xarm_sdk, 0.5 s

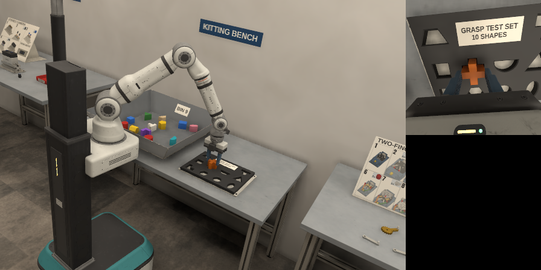R 440 -357 60, 1 0 -100, 9 -100 0, 47. Base. Camera -869 -1147 945, 75 50 -44, 60 -79 13
arm.set_servo_cartesian([439.8, -356.9, 60.3, -179.8, -0.7, 4.9])
arm.set_gripper_position(361)
base.move(0.0, 0.0, 0.0)

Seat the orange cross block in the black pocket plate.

arm.set_servo_cartesian([439.3, -356.4, 48.6, -179.9, -0.7, 4.9])
arm.set_gripper_position(284)
